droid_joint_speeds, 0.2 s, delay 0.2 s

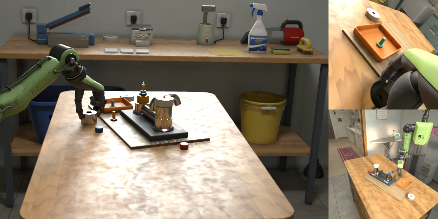R joints -2 -3 124 -85 -5, 446 -136 34, 0 0 -100, 100 7 0, 42, tips 15 18 124, 24 75 125, 6 74 125, -10 40 63. Torso joints 780. Base. Camera -503 -1512 547, 65 70 -28, 74 -67 4

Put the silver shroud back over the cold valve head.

[0.52, 0.13, 0.12, -0.62, 0.23, 0.72, 0.000, 0.000, 0.000, 0.000, 0.000, 0.000, 0.000, 0.000, 0.000, 0.000, 0.000, -0.008, 0.000, 0.000, 0.000, 0.00]
